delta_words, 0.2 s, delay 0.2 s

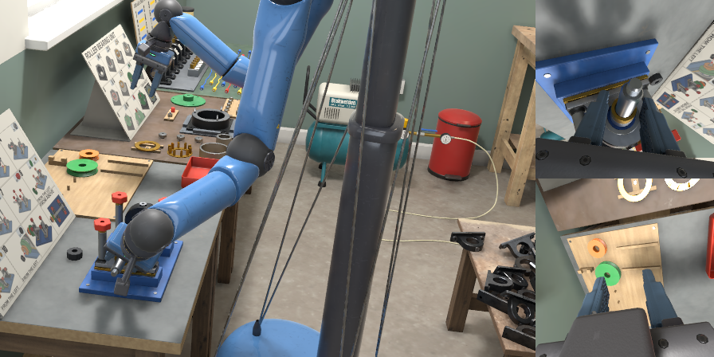R -288 608 1883, -28 96 2, 95 28 -11, 44. L -223 755 1220, -35 68 64, -86 -50 6, 39. Base. Camera 832, 4 41 91, 100 -9 0

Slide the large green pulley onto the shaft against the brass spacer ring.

R right 0 L right 3 up 30 near 15 tipnear 3 ccw 2 tipright 1 B500500500
